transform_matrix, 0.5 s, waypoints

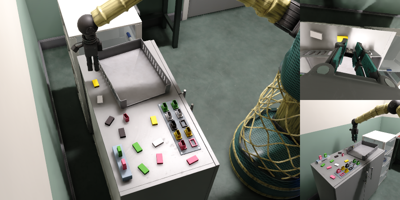R 845 -685 102, 1 0 -100, -53 -85 0, 25. Base. Camera 1398 350 1264, -42 -47 -78, -77 64 2
matrix: 0.847 -0.531 0.011 0.845 -0.531 -0.847 -0.005 -0.685 0.012 -0.002 -1.000 0.102; gripper: 0.025
base: 0.000 0.000 0.000

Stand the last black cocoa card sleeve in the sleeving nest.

matrix: 0.879 -0.477 0.006 0.802 -0.477 -0.879 0.001 -0.535 0.005 -0.003 -1.000 0.143; gripper: 0.023
